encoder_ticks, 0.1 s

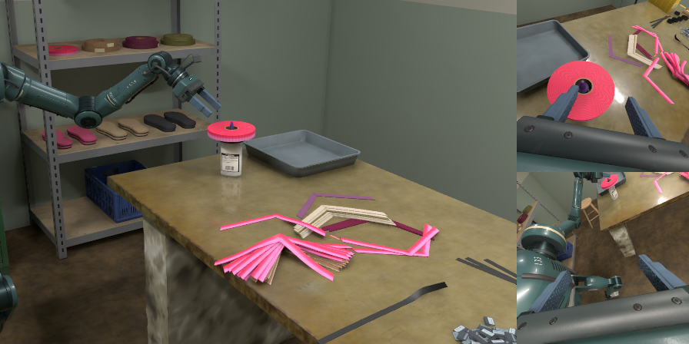R joints 82 35 -37 101 -55 90 -6, 375 -62 408, -20 81 -55, 96 5 -28, 110. L joints 3 59 50 82 -139 77 0, 377 774 222, 61 50 -62, 64 -77 1, 76. Torso joints 294. Camera 1896 -177 705, -75 56 -36, 59 81 3
2980,2451,1623,3195,1425,3067,1976,110,2087,2723,2618,2985,462,2919,2050,76,294

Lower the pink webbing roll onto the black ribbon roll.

2980,2452,1623,3195,1425,3066,1976,110,2042,2689,2713,3074,460,2987,2037,110,294
